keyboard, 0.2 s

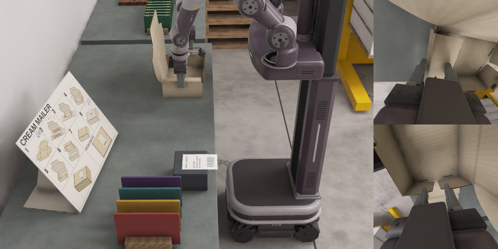R -37 1018 1971, 0 100 0, -100 0 5, 43. L -53 1025 1739, 0 98 17, 4 -17 98, 49. Base. Camera 1103, -2 58 81, 100 3 0

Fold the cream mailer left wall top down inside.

R> d1 f2 s1 z3 L> x1
